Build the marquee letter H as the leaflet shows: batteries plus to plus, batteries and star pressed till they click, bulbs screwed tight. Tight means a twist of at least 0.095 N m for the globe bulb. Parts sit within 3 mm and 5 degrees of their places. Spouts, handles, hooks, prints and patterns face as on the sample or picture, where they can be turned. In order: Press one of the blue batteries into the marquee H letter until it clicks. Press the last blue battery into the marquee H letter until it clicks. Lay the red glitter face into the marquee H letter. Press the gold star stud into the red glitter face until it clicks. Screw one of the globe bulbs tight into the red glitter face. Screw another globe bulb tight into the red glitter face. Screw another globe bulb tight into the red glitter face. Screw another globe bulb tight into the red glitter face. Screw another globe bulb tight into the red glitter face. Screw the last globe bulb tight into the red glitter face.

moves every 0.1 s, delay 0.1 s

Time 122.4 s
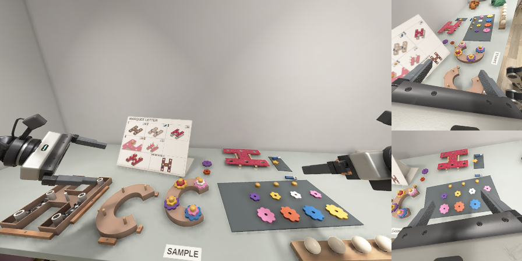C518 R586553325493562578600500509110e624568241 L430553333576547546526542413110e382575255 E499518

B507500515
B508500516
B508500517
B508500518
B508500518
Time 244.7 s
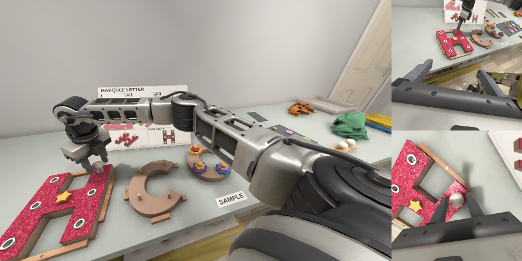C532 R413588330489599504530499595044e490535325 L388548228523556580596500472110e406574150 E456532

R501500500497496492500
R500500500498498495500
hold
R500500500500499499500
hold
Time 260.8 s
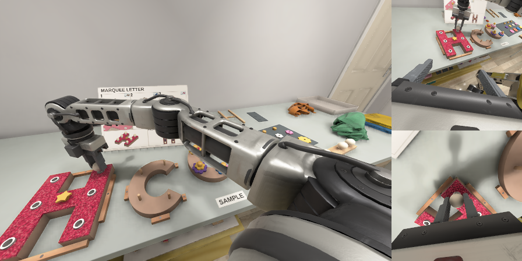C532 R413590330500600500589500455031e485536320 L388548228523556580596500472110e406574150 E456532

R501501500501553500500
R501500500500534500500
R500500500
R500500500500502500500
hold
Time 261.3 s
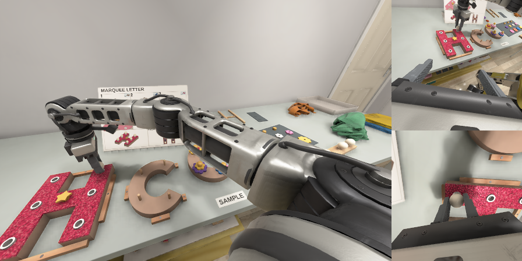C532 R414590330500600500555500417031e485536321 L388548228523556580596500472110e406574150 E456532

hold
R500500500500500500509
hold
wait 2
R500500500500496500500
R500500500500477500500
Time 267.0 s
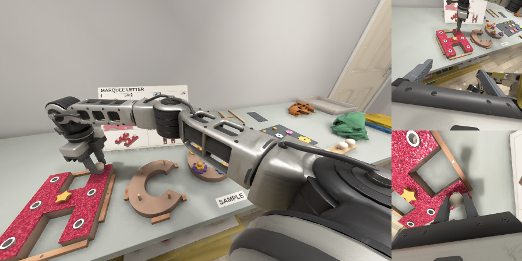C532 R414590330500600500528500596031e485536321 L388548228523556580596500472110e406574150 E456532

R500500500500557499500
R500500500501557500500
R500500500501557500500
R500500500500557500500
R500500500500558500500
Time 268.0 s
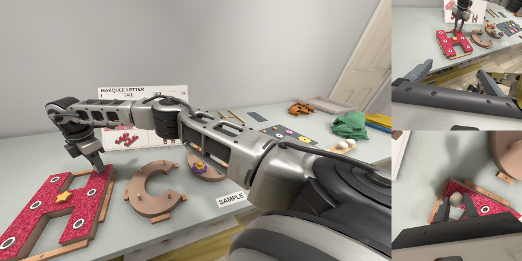C532 R414590330501600500570499429032e485536321 L388548228523556580596500472110e406574150 E456532

R501501501500555500500
R501501500500535500500
R500500500500514500500
R499500500500504500500
hold
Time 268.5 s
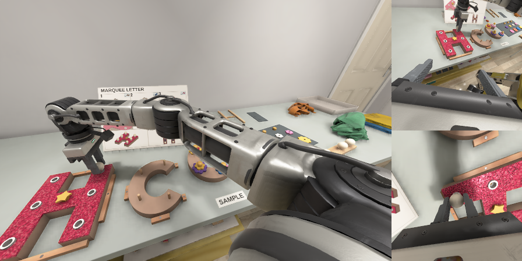C532 R414590330501600500516500401031e485536321 L388549228523556580596500472110e406574150 E456532

hold
R500500500500501500513
hold
hold
hold
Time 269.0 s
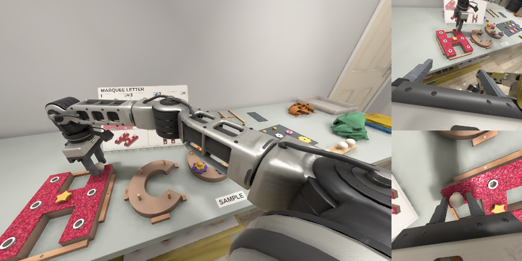C532 R414590330500600500514500401044e485536321 L388548228523556580596500472110e406574150 E456532

R500499500
R500493500
R500485500
R504477500
R511474501500499499500
R526480504501498498500
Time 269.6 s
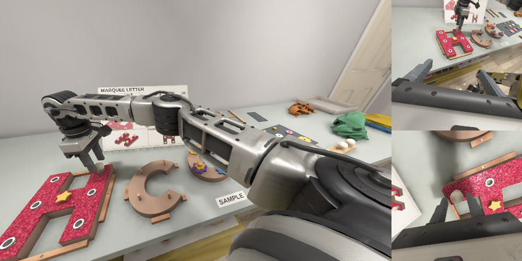C532 R415583330500600500515500401044e487531322 L388549228523556580596500472110e406574150 E456532

R538488506502498497500e533479524
R539495506502498496500e533463517
R533498505502498496500e527461508
R529499504501499497500e521468504
R531500505501499497500e523475504
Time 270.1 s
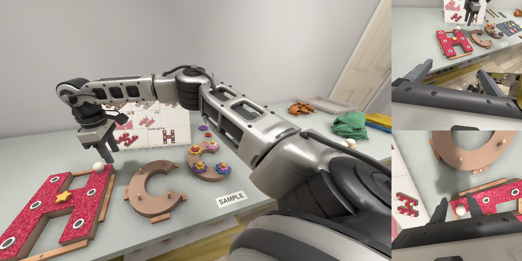C532 R432578333506600504519503402044e502516330 L387548228523556580596500472110e406574150 E456532

R540499506502498497500e530476506
R550498507502497496500e537476507
R555498508502497495500e541480507
R556499508503497494500e542487506
R555499508503497494500
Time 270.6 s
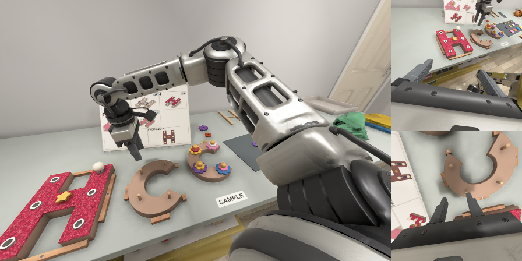C532 R456578336512599508523505403044e522505333 L388549228523556580596500472110e406574150 E456532

R555498508503497495500
R556498508503497495500
R556499508502497494504
R555500508502497494500e547513502
R555500508503498494500e549519501
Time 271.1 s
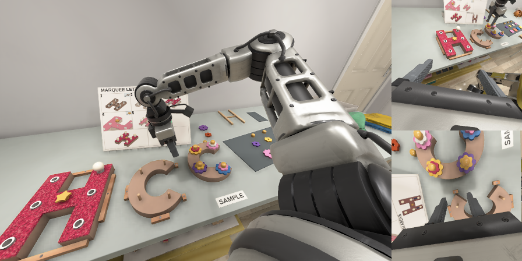C532 R486577340521597514529507405048e547507335 L388548228523556580596500472110e406573150 E456532

R556500508503498494500e550525498
R556499508503497494500e549529494
R556500509503497494500e548530489
R555500509502497494500e547534485
R555500509502497494500e545541481
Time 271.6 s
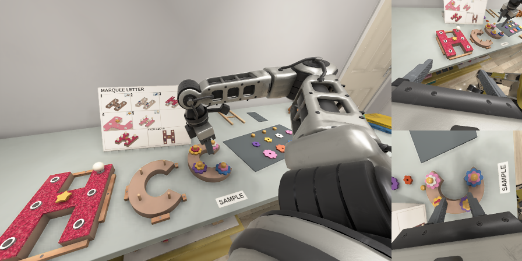C532 R516577344529594520535509407048e574523330 L388548228523556580596500472110e406574150 E456532

R553500508502498494500
R538500506502499495500
R519500504
R510500503501500498500
R508501502
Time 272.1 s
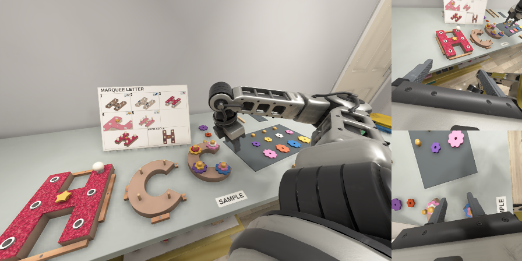C532 R534577347534591523538509408048e587535323 L388548228523556580596500472110e406573150 E456532

R508501501500499499500
R508500501500499499500e505500495 Le500500499
R509499502501500499500e506498495
R510500502501500498500e506498495
R510500502e506500494
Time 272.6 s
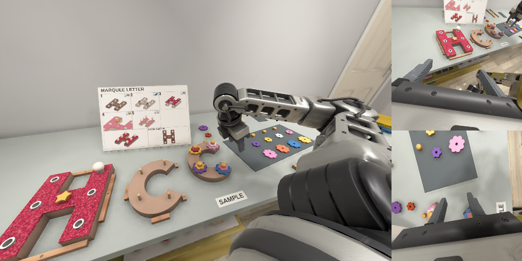C532 R539578348536590524539509408048e590537320 L388549228523556580596500472110e406574150 E456532

R509500501e506500494 Le500500500
R508500501500499499500e506500495
R508500501e505501495
R508499501501500499500e505501495
R519501503501500498500e512502486
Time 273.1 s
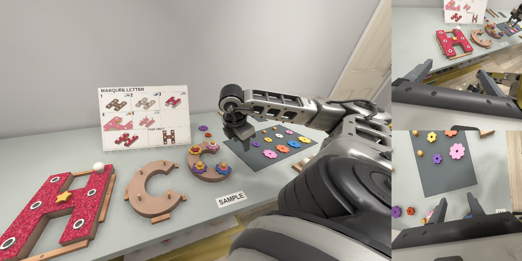C532 R544578349537589525540509409048e593538317 L388549228523556580596500472110e406574150 E456532

R538502505501498496500e523502471 Le500500500
R552503507502497495500e530498459
R556502507502497495500e528488454 Le499501500
R555501508502498495500e523481454
R555502509503498494500e517483458
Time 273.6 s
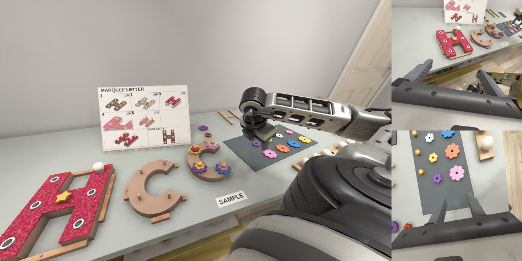C532 R566579352542586529544508410048e606534296 L388548228523556580596500472110e406573150 E456532

R555503509503497494500e512488461
R555503509502497494500e509493465
R555503510502498495500
R554503511502498495500
R554504510502498494500
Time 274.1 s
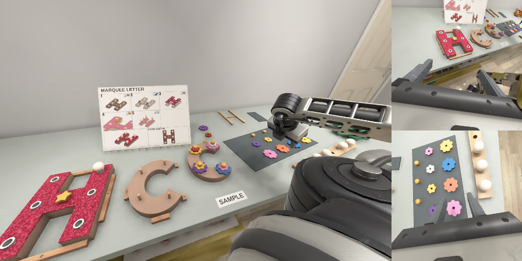C532 R593580357549580534548508413048e610530281 L388548228523556580596500472110e406573150 E456532

R554504510502498494500
R555504509502498495500e501501487
R555504508501498495500
R554505507502498494500
R554505506502498494500
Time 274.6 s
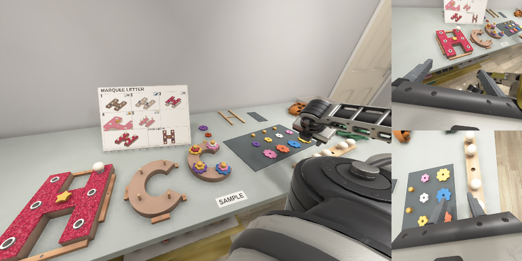C532 R622582362555574538552505415048e611528272 L387548228523556580596500472110e406573150 E456532

R554505506502497494500
R553505505502497494500
R548505503502498494500e501509502
R539504503501499495500
R529503503501499497500
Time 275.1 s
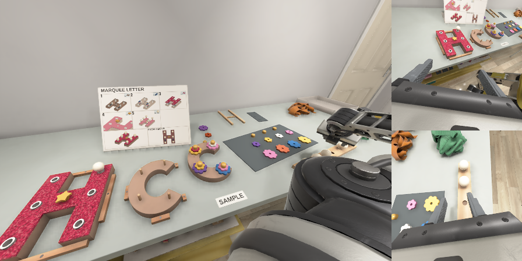C532 R653585364562566543556501417048e611531271 L388549228523556580596500472110e406574150 E456532

R521502503501499498500
R514501502
R508501501501500499500
R505501500
hold
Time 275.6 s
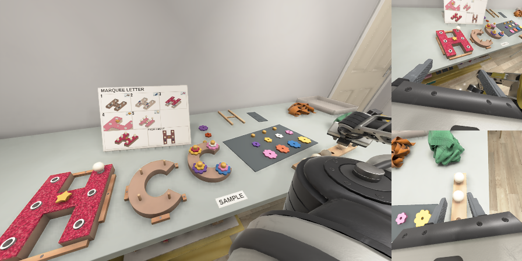C532 R662586365564563544557500418048e611532273 L388549228523556580596500472110e406574150 E456532

R501500500
R500500501
hold
hold
hold
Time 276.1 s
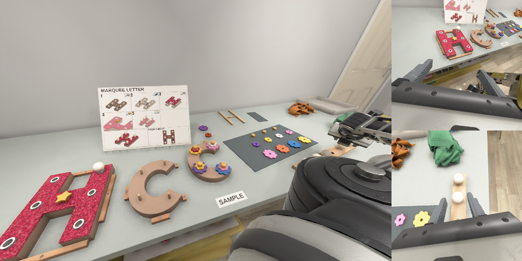C532 R663586365564563544557500418048e611532273 L388549228523556580596500472110e406574150 E456532

R503507502
R506515505
R508517506
R508515506
R507511505
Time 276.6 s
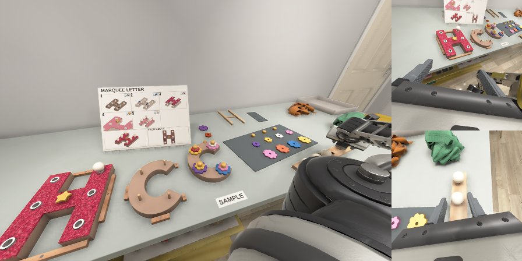C532 R666592368564563544557500418048e611535277 L388549228523556580596500472110e406574150 E456532

R505508503
R503504502
R501502501
hold
hold
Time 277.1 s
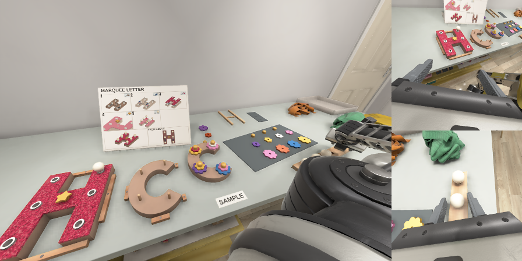C532 R667595369564563544557500418048e611536279 L388549228523556580596500472110e406574150 E456532

hold
R500500500500500500481
hold
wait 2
R500496500
R500488500
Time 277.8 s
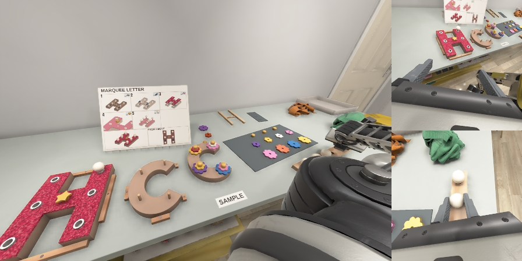C532 R667594369564563544557500418031e611536279 L388549228523556580596500472110e406574150 E456532

R495482501499498500500
R485480503496494501500
R474481506494490502500
R464486508492487503500
R458490509491485504500e499489497
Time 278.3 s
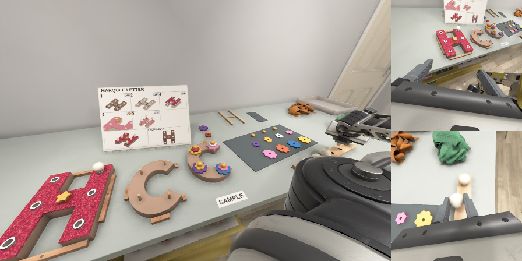C532 R659585370558567547565496424031e611529277 L388549228523556580596500472110e406574150 E456532

R454492508491484504500
R452492506492484504500
R451492504492485503500
R449493502493485503500
R447494499494486503500e500496496
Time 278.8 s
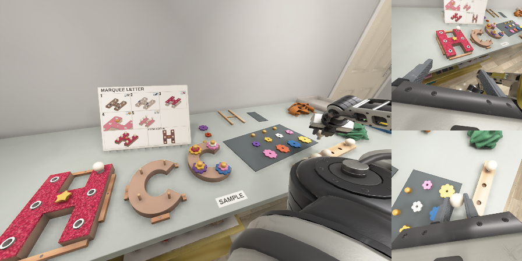C532 R634580374540578549584490447031e610523275 L388548228523556580596500472110e406573150 E456532

R445494497494486503500
R444494497495486503500
R444495495495486503500
R445495494496486504500
R445496492496487503500
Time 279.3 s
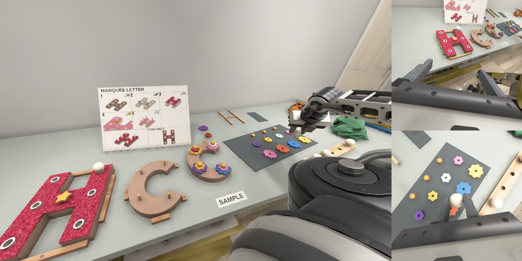C532 R604578371523584549595491472031e610521275 L388549228523556580596500472110e406574150 E456532

R445496491497488503500e500501503
R445496489497488503500e500503505
R446497488498488503500e499503508
R445497487498488503500e499501510
R445497487498488503500e498502514
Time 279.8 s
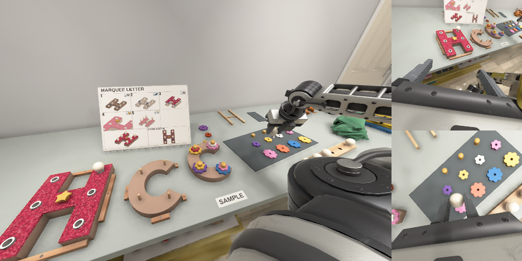C532 R575575366507587549600495494031e609521279 L388548228523556580596500472110e406573150 E456532

R446497487498488502500e497504519
R446498488499488502500
R445498488499488503500
R445499488499488503500
R445499490500488503500
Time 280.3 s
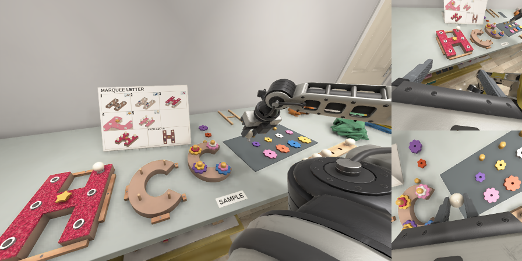C532 R546574359493588546599499517031e607523291 L388548228523556580596500472110e406573150 E456532

R445499491500489503500
R444499491500489503500
R444499491500488503500
R444499491501488503500
R445499491501488503500
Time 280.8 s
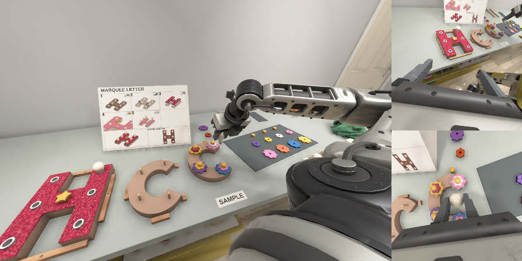C532 R516573353479587544593504537031e596531313 L388548228523556580596500472110e406573150 E456532

R445500489501488503500
R446500486502488503500
R448500482502488504500
R449500479502487504500e460515526
R450501476503487504500
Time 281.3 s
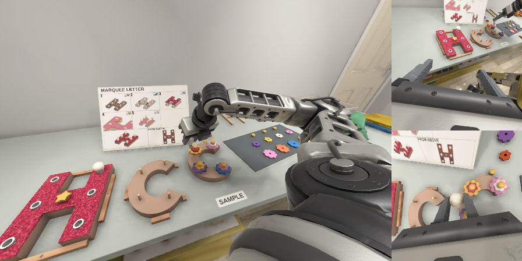C532 R490573347466585540583507555031e579540329 L388548228523556580596500472110e406573150 E456532

R451501473503487504500
R453501470503486504500
R453502470504486504500
R452502471504486505500
R451502472505487505500
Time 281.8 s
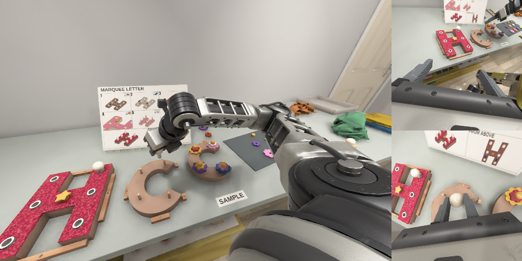C532 R464573332451580535567508574031e556547339 L388548228523556580596500472110e406573150 E456532

R450502474505487505500
R449502476506486506500
R450502478506485506500e462507497
R450503479506486506500e463506495
R454502482506487506500e468506494
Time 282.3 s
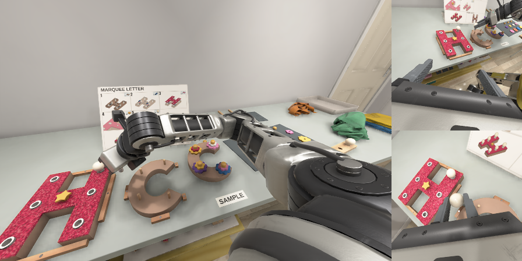C532 R437575319436572528545506589031e532554340 L388548228523556580596500472110e406573150 E456532

R462502485505489505500e474506494
R472501489504492504500e481504495
R480501493503495503500e487502496
R487501495502496502500
R492500497
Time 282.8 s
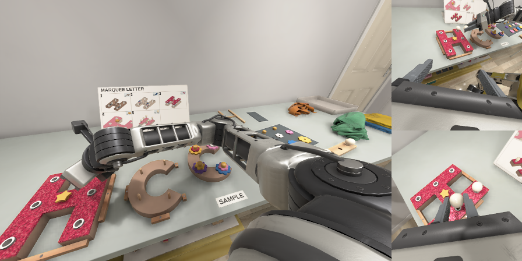C532 R419576311426564522529500596031e519556337 L388548228523556580596500472110e406573150 E456532

R496500499
R497500499500499501500
hold
hold
hold
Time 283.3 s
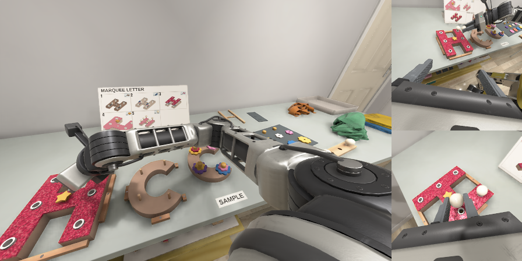C532 R416576310425563520526500597031e517557336 L388549228523556580596500472110e406574150 E456532

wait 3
R502504500
R503510499
R504515498
R505518498
R504515499
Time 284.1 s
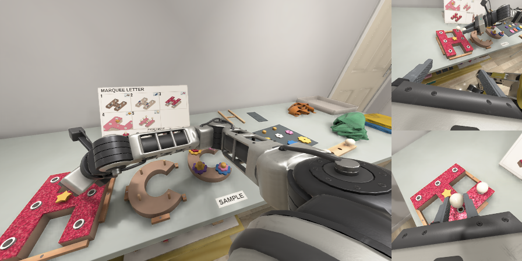C532 R417580310425563520526500597031e519559336 L388549228523556580596500472110e406574150 E456532

R503510500
R501505500
hold
R500502499
R500504499
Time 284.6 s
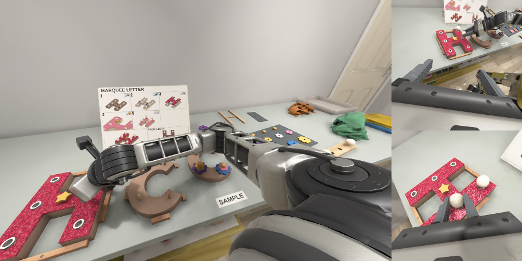C532 R418585310425563520526500597031e521562336 L388549228523556580596500472110e406574150 E456532

R500506499
R500507500
R500505500
R500503500500500500497
hold
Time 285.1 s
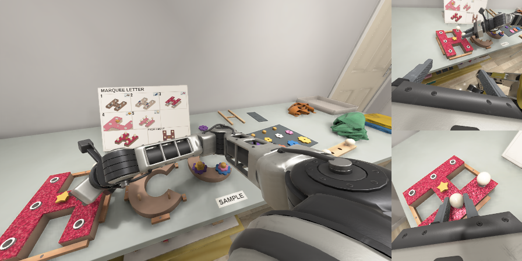C532 R418587309424562520526500597031e521563335 L387549228523556580596500472110e406574150 E456532

hold
hold
hold
R500503500500500499512
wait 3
R500499500500499498500
